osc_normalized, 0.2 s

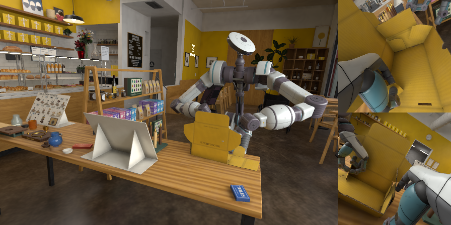R 590 -121 94, 46 13 -88, 88 3 47, 55, tips 22 6 153, 21 110 155, 9 54 93. L 712 98 38, -1 -1 -100, -44 90 0, 0, tips 25 -48 132, 28 -67 134, 9 -56 76. Base. Camera 1881 375 530, -84 -49 -21, -51 86 4

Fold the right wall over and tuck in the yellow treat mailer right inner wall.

[0.020, 0.052, -0.021, 0.020, -0.128, -0.109, 0.07, 0.000, 0.000, 0.000, 0.000, 0.000, 0.000, 0.000, 0.000, 0.000, 0.000, 0.000, 0.000, 0.000, 0.000, 0.000, 1.00, 0.000, 0.000, 0.000, 0.000, 0.000, 0.000, 0.000, 0.000, 0.000, 0.000, 0.000, 0.000]
